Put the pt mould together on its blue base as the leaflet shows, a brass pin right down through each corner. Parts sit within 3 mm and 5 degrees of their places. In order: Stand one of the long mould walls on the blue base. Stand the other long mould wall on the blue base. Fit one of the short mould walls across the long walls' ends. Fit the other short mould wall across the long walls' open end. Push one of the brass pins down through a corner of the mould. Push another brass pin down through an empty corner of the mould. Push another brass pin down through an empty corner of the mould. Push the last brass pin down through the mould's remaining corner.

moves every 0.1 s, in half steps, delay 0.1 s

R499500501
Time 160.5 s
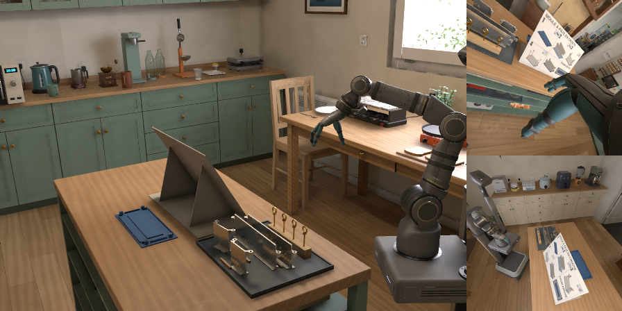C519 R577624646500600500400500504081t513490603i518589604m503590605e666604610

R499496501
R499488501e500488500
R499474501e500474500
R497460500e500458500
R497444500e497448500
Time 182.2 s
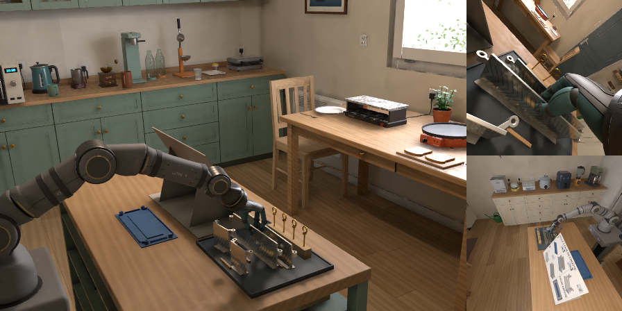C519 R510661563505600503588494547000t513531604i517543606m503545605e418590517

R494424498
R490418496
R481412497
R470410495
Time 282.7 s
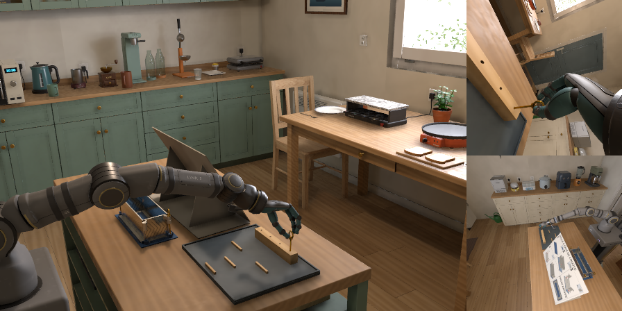C519 R534657549541588475584474548013t513526605i518552606m504551606e425604513

Rt500505500i500493500m500494500
Rt500505499i500493499m500494499
Rt500505500m500495499
Rt500504499m500499499
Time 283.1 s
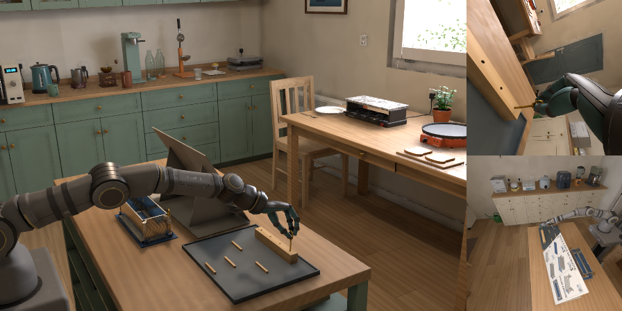C519 R534657549541588475584474548002t513530605i518545606m504545606e425604513

Rt501507498i499496499m500499499
Ri499496498
hold
Rm500497498
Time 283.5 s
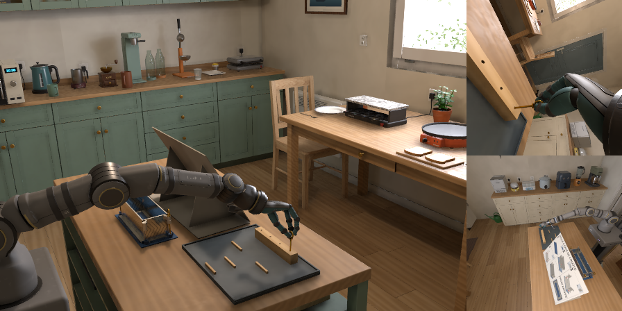C519 R534657549541588475584474548001t513531605i518544606m504545606e425604513

R500498500
R500488500
R500474500
R500456500
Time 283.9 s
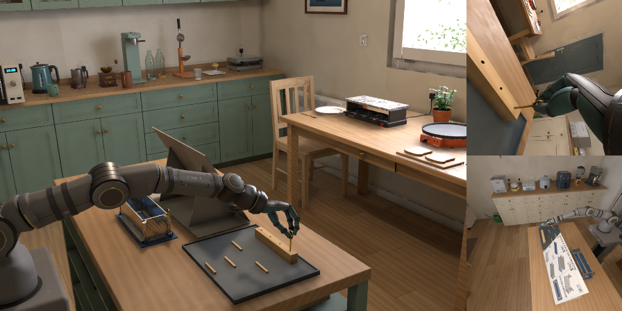C519 R534656549541588475584474548001t513531605i518544605m504545605e425604513

R497446500
R478442507
R451444516499502501500e472424489
R415456526e453396496
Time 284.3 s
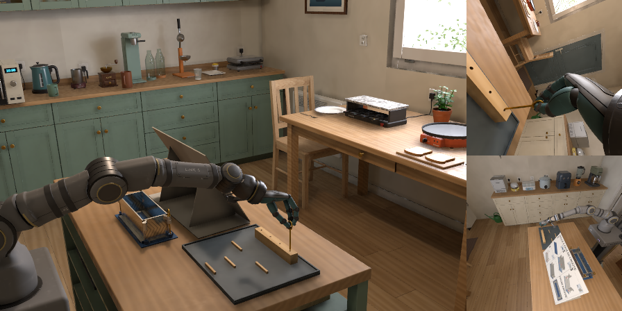C519 R533649550541588475584474548001t513531605i518544605m504545605e424601512

R386468535497504503500
R366478539t500506498m500499500
R357484541496504504500
R352486540498504506500
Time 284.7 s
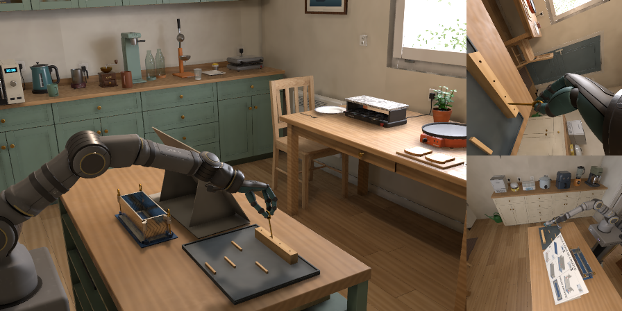C519 R517644556541588474584475548001t513531605i518544605m503545605e416584512

R351486542498504506500
R352486543498504506500
R351486544496504504500
R353486546496504504500
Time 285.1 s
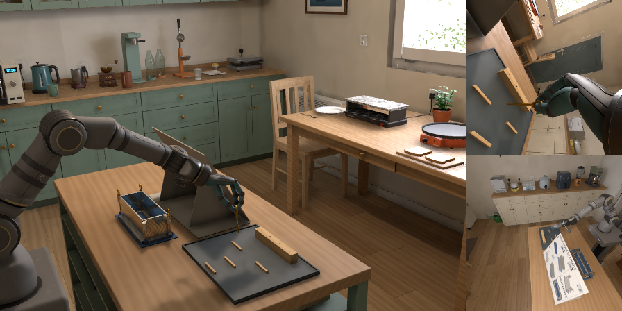C519 R494642562538588472586478546001t512531605i518544605m503545605e403572514

R353486546495504506500
R353486546
R353486546495504506500
R353486546
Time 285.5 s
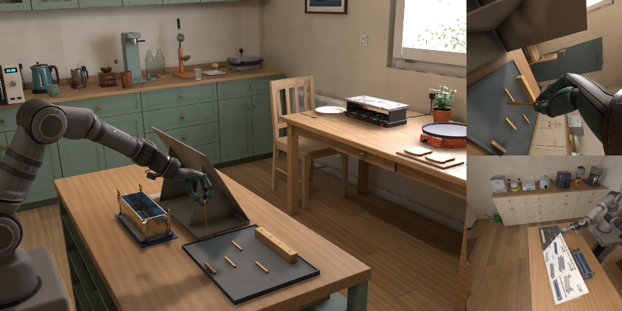C519 R472639569536588469587480545001t512531605i518544605m503545605e392565515

R351486547496504504500
R353486546496504504500
R355486546498504506500
R362488544498504506500
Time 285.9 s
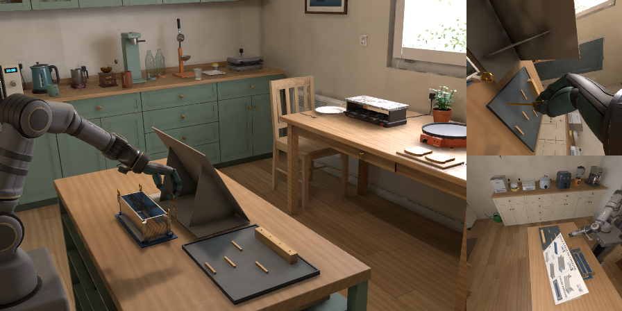C519 R449637576534588467588483544001t512531605i518544605m503545605e384561515

R375492539498504506500
R405500528496502504500
R435506520
R465508509
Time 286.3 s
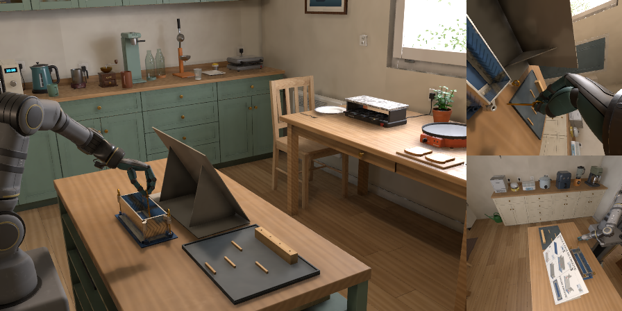C519 R431636582531589466589485543001t512531605i518544605m503545605e379560516

hold
hold
hold
hold
R501500499
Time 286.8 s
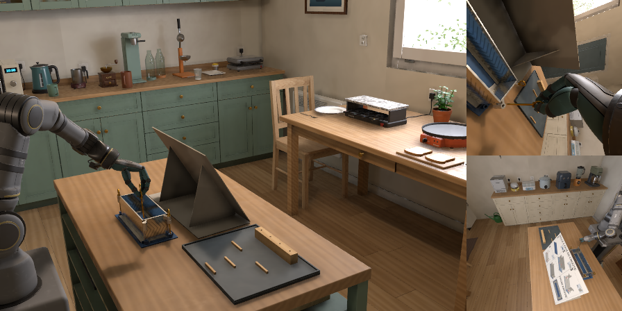C519 R428637583531589465589486543001t512531605i518544605m503545605e379561517

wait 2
R503504500497500500500
R503506500494502500500
R503510503492502501500
R503510503492502501500
R503508503492500501500
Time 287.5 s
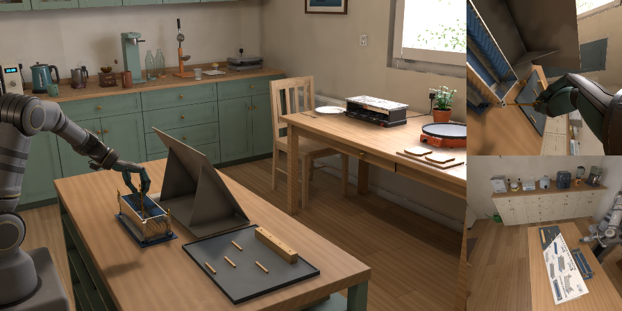C519 R428638583530588463590487543001t512531605i518544605m503545605e379561519

R503504500
hold
R501500499500500500500
hold
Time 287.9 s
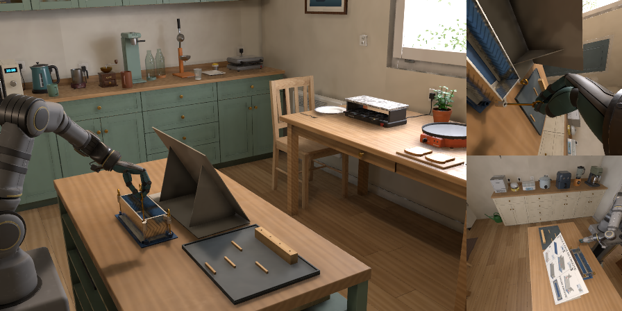C519 R428639583530586460590489543001t512531605i518544605m503545605e380562520

R501500499
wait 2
R501498499501498501500
hold
R501502499
R503508497
R503518497
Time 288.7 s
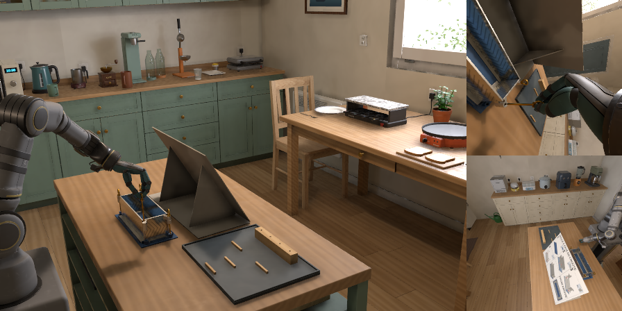C519 R428639583530587460589489544001t512531605i518544605m503545605e380562520

R501528499e515508508
R501542499
R501554499
R501562499
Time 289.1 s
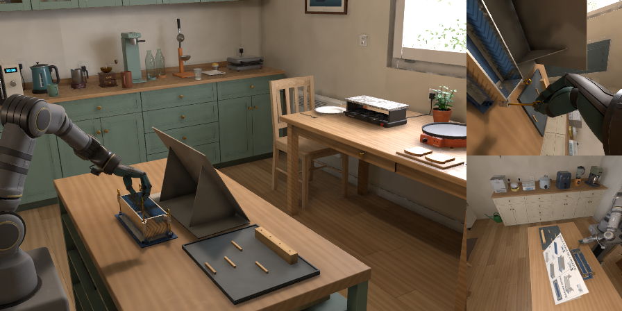C519 R428643583530587460589489544001t512531605i518544605m503545605e382563521

R500566500
R500560500
R501550499
R501536499
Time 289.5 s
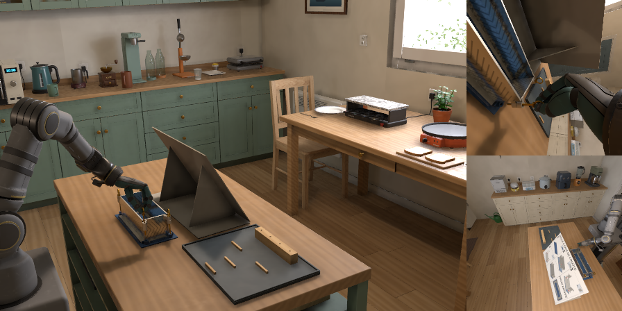C519 R428652583530587460589489544001t512531605i518544605m503545605e385566525

R501524499
R501514499
hold
hold
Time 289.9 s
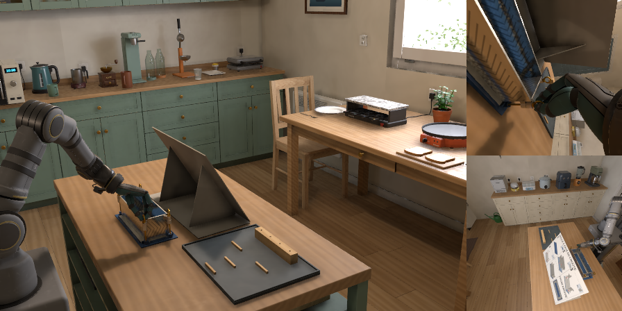C519 R428657583530587460589489544001t512531605i518544605m503545605e386568527

hold
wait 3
Rt501503499i500499500
Rt501500500i500499500m500499500
Rt500499500i500501500m500501500
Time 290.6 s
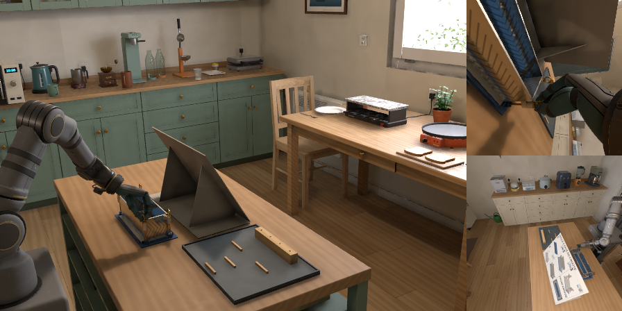C519 R428658583530587460589489544001t512531605i518545606m503545605e386568527

Rt500498500i500502500m500502500
Rt500498500i500503500m500503500
Rt500497500i500503500m500503500
Rt500492500i500509500m500509500
Rt501488500i500514500m500512500
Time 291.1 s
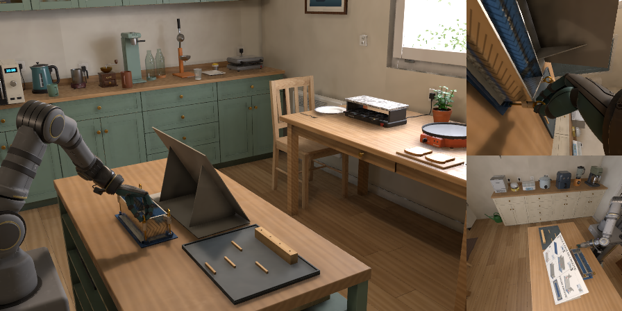C519 R428658583530587460589489544006t512529605i518547606m503548606e386568528

Rt501485500i500517500m500515500
Rt500490500
Rt500495500
hold
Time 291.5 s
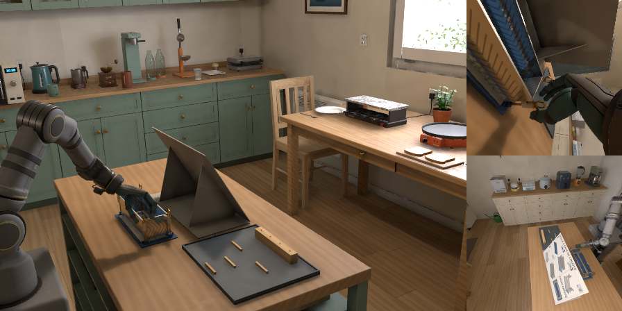C519 R428658583530587460589489544036t513515605i518564606m503563606e386568528

hold
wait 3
R501492499
R501480499
R487464502506498502500
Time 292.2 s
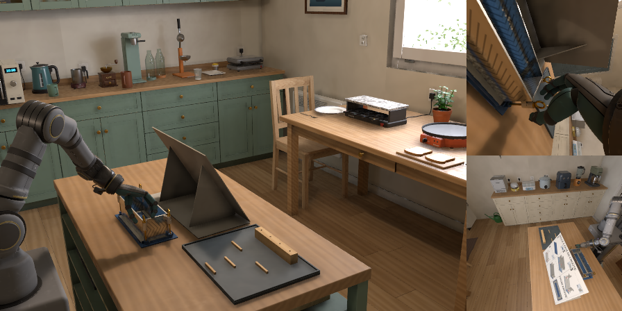C519 R428657583530587460589489544040t512513605i518566606m503565606e386568527

R465446509519496509500
R436436518534496516500
R411432525547494523500
R397438529554494526500
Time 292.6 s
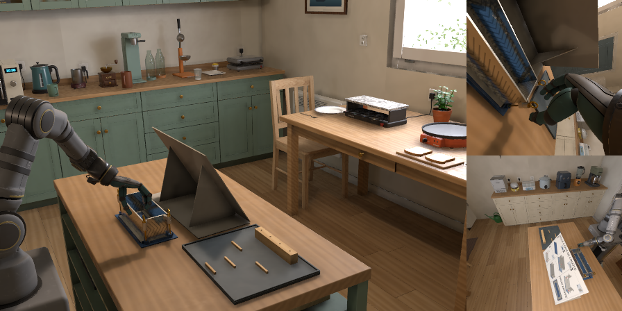C519 R422650585526592470589489544040t512513605i518566606m503565606e383564523

R394444529556494528500
R408458525547494526500
R432476520537496519500
R457492513523496513500
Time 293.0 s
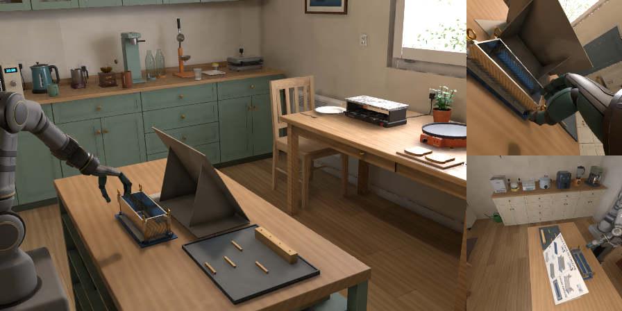C519 R406642590514599497589489544040t512513605i518566606m503565606e373558512

hold
hold
hold
hold
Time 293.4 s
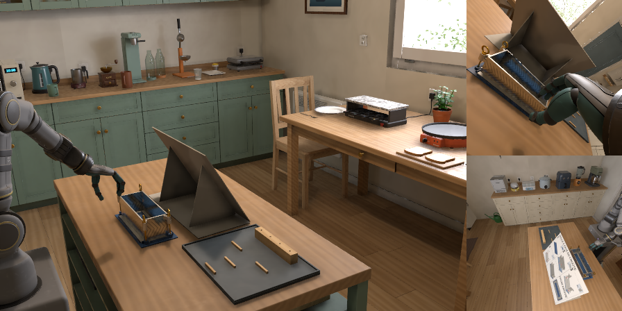C519 R402642592510599505589489544040t512513605i518566606m503565606e370557509

R501500499
hold
hold
hold
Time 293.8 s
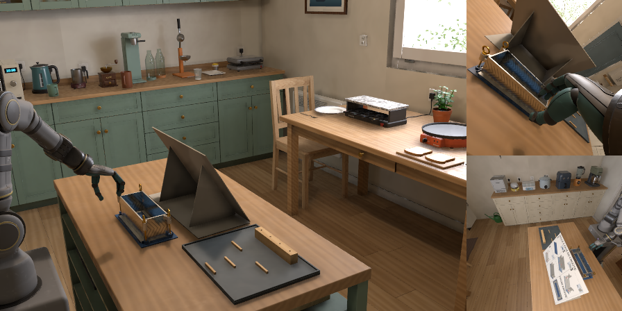C519 R402642592510599505589489544040t512513605i518566606m503565606e370557509

hold
hold
hold
hold
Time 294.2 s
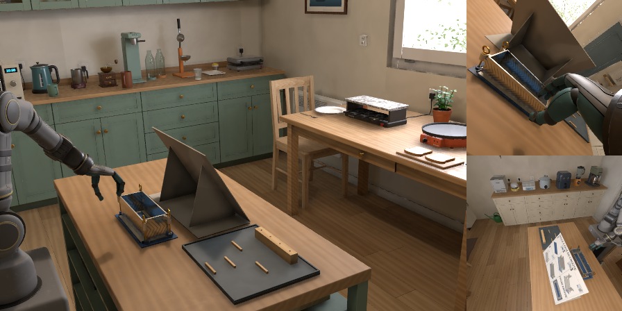C519 R402642592510599505589489544040t512513605i518566606m503565606e370557509

done
